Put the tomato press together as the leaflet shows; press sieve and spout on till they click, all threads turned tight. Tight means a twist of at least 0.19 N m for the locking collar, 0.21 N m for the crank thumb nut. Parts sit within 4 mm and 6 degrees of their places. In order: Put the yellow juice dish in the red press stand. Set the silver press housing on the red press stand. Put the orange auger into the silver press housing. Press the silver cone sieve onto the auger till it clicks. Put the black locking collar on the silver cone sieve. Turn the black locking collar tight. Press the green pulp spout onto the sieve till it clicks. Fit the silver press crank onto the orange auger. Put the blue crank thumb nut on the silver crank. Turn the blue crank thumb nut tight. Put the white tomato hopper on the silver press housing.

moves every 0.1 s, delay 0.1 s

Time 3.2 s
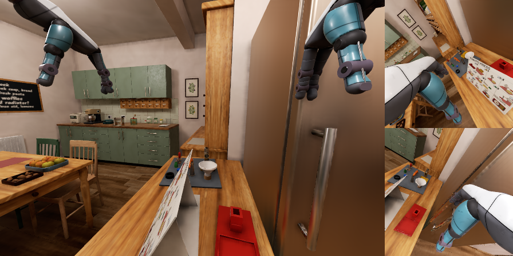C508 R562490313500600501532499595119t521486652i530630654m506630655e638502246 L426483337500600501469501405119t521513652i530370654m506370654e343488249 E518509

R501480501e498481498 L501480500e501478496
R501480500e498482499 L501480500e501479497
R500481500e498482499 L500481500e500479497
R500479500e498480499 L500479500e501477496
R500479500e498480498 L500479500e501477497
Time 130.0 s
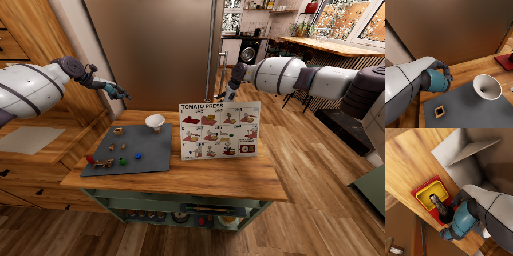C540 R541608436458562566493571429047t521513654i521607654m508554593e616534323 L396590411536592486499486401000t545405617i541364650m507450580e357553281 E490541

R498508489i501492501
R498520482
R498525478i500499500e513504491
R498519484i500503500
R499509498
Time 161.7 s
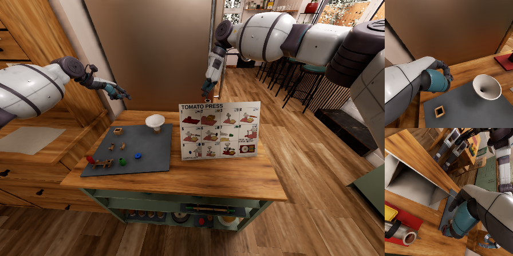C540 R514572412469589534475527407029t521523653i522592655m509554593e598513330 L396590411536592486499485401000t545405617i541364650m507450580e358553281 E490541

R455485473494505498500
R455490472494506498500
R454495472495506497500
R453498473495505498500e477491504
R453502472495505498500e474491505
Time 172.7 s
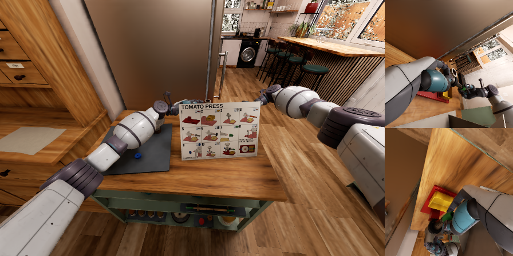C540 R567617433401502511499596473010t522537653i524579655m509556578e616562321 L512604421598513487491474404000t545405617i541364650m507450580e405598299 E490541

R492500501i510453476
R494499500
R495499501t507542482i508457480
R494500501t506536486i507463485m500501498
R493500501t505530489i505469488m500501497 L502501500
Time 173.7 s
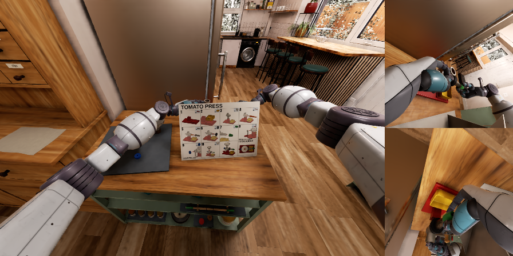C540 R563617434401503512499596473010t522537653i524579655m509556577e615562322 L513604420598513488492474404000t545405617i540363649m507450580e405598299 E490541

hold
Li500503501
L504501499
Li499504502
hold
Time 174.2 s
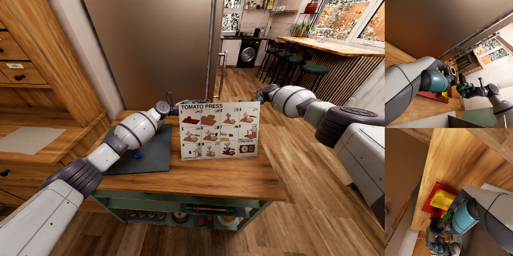C540 R563617434401503512499596473010t521537653i523579655m509556578e614562322 L514604420598514489493474404000t545405617i540362649m507450580e404598299 E490541

hold
R489500501t503525492i504474491 L497500499
R492500501500500500500t501500500i500499500 L490500500i500504501
R496500501t501500500i500501500 L484499501i500504501
R499499500t501500500i500501500 L481499501i501499500
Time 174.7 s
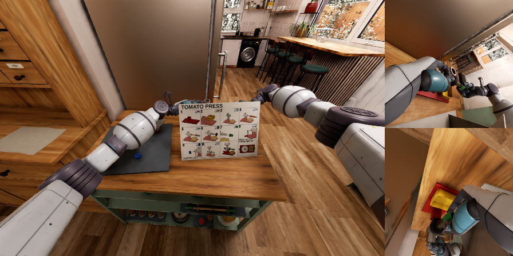C540 R563617434401503512500596473013t520535653i523579655m509556578e614562322 L511603420598514487491474404000t545405617i540366650m507450580e404598299 E490541

Ri500501500 L481498502
R500500500t500500499 L485499501i500498499
Rt500496500i499504500m500500501 L492499500
Rt501491500i499508499m500499506 L497500500
Ri499509499m500500507
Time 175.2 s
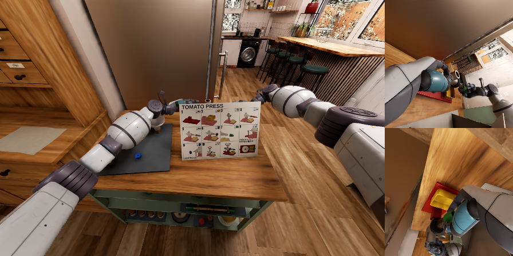C540 R563617434401503512499596473016t521533653i523583655m509556579e615562322 L504603420598514486491474404000t545405617i540365650m507450580e402598297 E490541

Ri499505500m500500507
Rt500499500i500501500m500500507
Rm500499506
Ri500499500m500500503
Rm500500502
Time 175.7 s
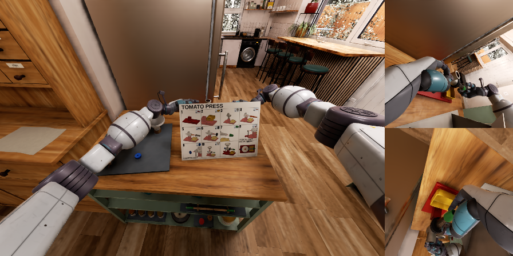C540 R563617434401503512499596473026t521526653i522590654m509555591e615562322 L504603420598514486490474404000t545405617i540364649m507450580e401598297 E490541

R502500500m500499502
R511500499
R522499497
R531498496
R534496496
R529492497
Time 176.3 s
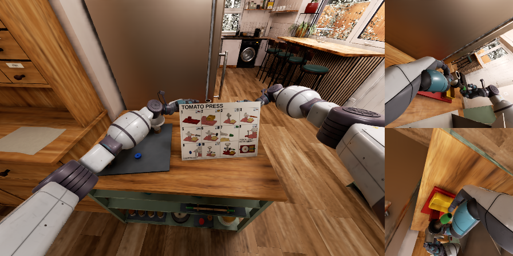C540 R572617433401503512499596473026t521526653i522590655m509554593e616562321 L504603420598514486490473404000t545405617i540364649m507450580e402598297 E490541

R520489498 L500500500
R509492499
hold
hold
R500500500
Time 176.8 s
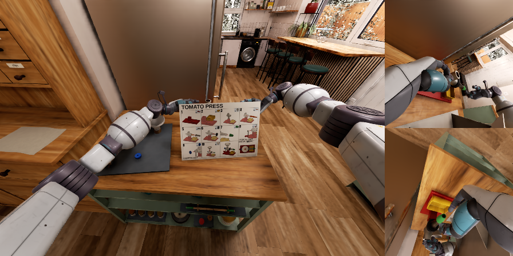C540 R581613432401503512499596473026t521526653i522590655m509554593e617560321 L504603420598514486490474404000t545405617i540364649m507450580e402598297 E490541

hold
Lt499508510i497500501
Lt495536531i491502502m501499504
Lt488571538i488505503m501498506
Lt481591525i489506503m501497510
Lt482574505i491505501
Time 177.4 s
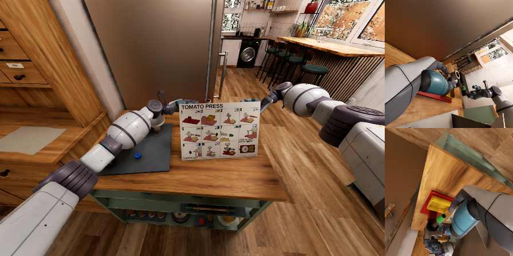C540 R581613432401503512499596473026t521526653i522590655m509554593e617560321 L504603420598514486490474404011t540439647i531366651m508449584e401598297 E490541

Lt488543495i494503501m500497506
hold
Li499500500
hold
hold
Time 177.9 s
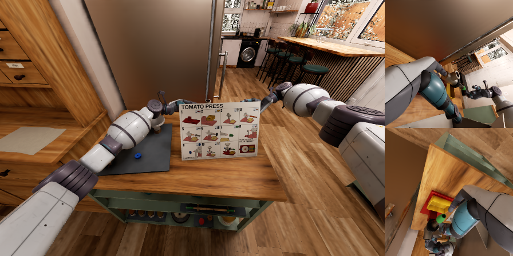C540 R581613432401503512499596473026t521526653i522590655m509554593e617560321 L504603420598514486490474404085t522513652i522371653m508446593e401598297 E490541

hold
Rt504502501i500503500m500500501
Rt531515499i500520500m499499514
Rt557541485i505554490m496532553
Rt559564464i507572474m496595555
Rt530575448i514561467m499631513
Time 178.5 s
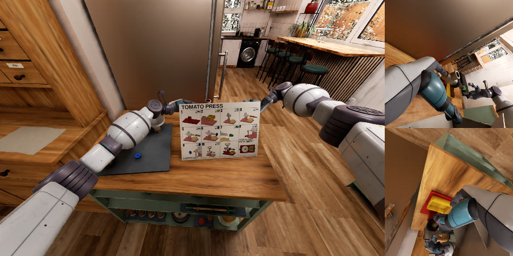C540 R581613432401503512499596473026t568551647i524629651m506567633e617560321 L504603420598514486490474404085t521514652i522371653m508446593e401598297 E490541

Rt492565451i511532476m501600478
Rt482540469i508511489
Rt493512490i503500500m501504496
Rt497497506i502492508m500470520
Rt493485518i502477519m500410524
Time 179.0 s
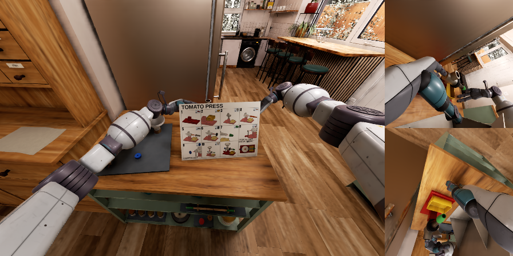C540 R581613432401503512499596473033t578626592i537674623m506684631e617560321 L504603420598514486490474404085t521514652i522371653m508446593e401598297 E490541

Rt480479522i503472521m501375478
Rt471477518i503478515m502403433
Rt476486508m501457436
Rt487495499i500489505
Rt497497499m500499492
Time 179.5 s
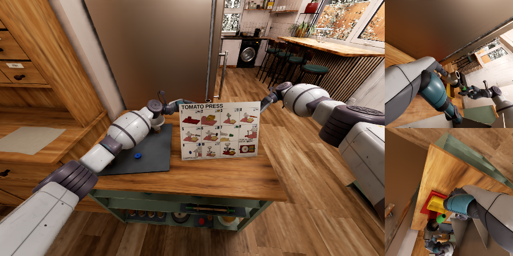C540 R581613432401503512499596473000t548600617i541644646m508550592e617560321 L504603420598514486490474404085t521514652i522371653m508446593e401598297 E490541

Rt500496501m500501493
hold
hold
Rt499499500m500500499
hold
hold
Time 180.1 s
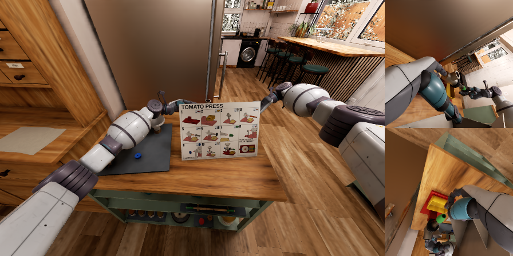C540 R581613432401503512499596473000t544596617i541636650m508550580e617560321 L504603420598514486490473404085t521514652i522371653m508446593e401598297 E490541

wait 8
R499500500 L499500500
R496500500 L496500499 B501499499
R492500500500499500500 L492500497500499500500 B502498496
R488500499 L487500495500498500500e486499493 B504496494
R483500499500498500500 L483501494500498500500e482499491 B505494492
R478500499500498500500 L479500493500498500500 B506493489
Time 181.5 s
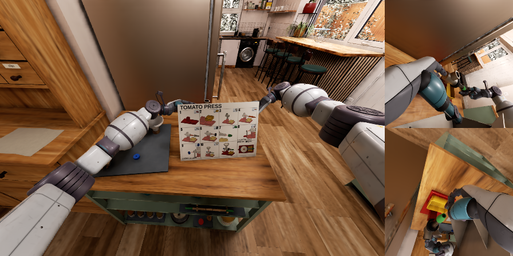C540 R578613431401503511500596473000t544596617i541636650m508550580e618560321 L501603419598514488492473404085t521514652i522371653m508446593e398598296 E490541

R473501498499497500500 L475501490500498500500 B508492487
R471500497500497500500e500496501 L471499488500498500500 B509491486
R467500497500497500500 L468500488500497500500 B509490485
R465500495500497500500 L466501486500497500500 B510490483
R463500494500496500500 L466499484500497499500e473499477 B511489483
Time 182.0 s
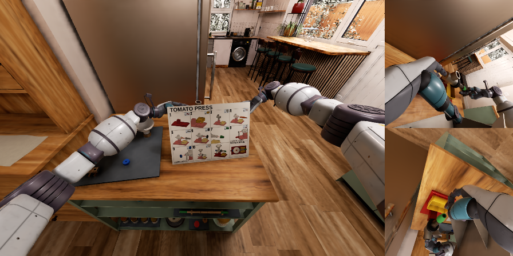C540 R563613430400503506501596473000t544596617i541636650m508550580e618559321 L487603414599514493497474404085t521514652i522371653m508446593e386598287 E490541

R463500494500496500500 L465499484500497499500 B511488482
R462501494500497500500 L464501484500497500500 B511488482
R463502493500497500500 L465501483500497500500 B511489482
R464500493500496500500 L467499483500497500500 B510489483
R466499493500496499500 L468500483500497500500 B509489484
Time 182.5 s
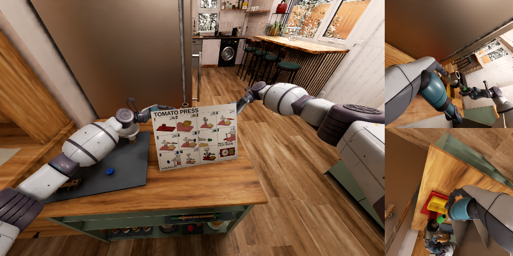C540 R542613426400503500503596473000t544596617i541636650m508550580e615560322 L467603405599514499503474404085t521514652i522371653m508446593e371598273 E490541

R469499493500497500500 L471500484500497500500e480496478 B509490485
R472500493500498500500 L474500486500498500500e482495480 B509491486
R475501494499498500500 L478500488500498500500 B507493488
R479500495499498500500 L481501490 B506494490
R484499495500498500500 L485499491500499499500 B505495492
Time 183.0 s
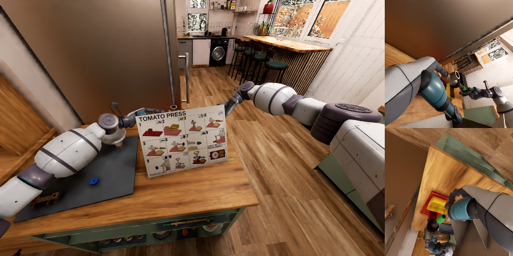C540 R526613422400503494505596473000t544596617i541636650m508550580e611560324 L452603397599514505509474404085t521514652i522371653m508446593e360596261 E490541

R489499496e498496502 L489499493 B504496494
R494500498 L495500496
hold
hold
hold
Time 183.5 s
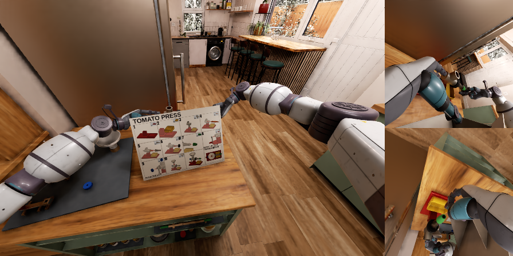C540 R521613421400503492505596473000t544596617i541636650m508550580e610559325 L448603395599514506509474404085t521514652i522371653m508446593e358596257 E490541

hold
hold
hold
hold
hold
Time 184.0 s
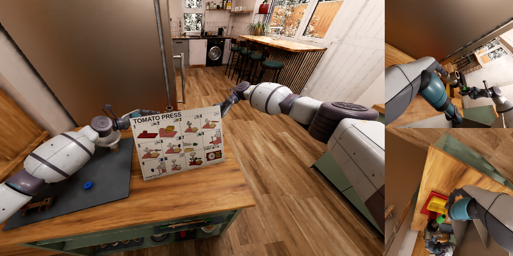C540 R521613421400503492505596473000t544596617i541636650m508550580e610559325 L448603395599513506509474404085t521514652i522371653m508446593e358596258 E490541

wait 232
R498499501502497498500 L494498494500500504500t500494502i500507502
R496497502504494496500 L489496488499501509500t500491502i500511502
R493494502507491494500 L482494482499501514500t500488501i500513501
R491494502509489492500 L478494476498502517500t500489500i500511500
R490493503509488492500 L475494473498502518500t499490500i499510500
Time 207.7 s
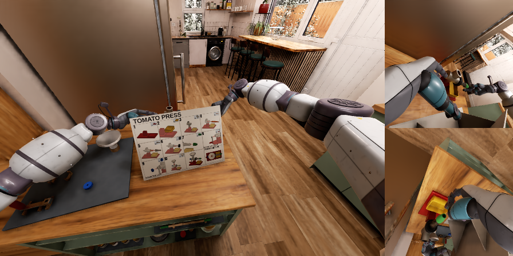C540 R519612421402509485512597479000t544596617i541636650m508550580e606557327 L443602390597525505512474404070t522505654i522382655m508446593e352589254 E490541

R489492503509488491500 L475495472498502519500t499491500i499510500
R488494503509488491500 L475497471498502519500t500490500i500511500
R487493503509487491500 L474498470498502519500t500490500i500511500
R485494502509487491500 L473500469498502519500t500491500i500511500e484471478
R485493501509487491500 L472501469498502519500t500491500i500510500
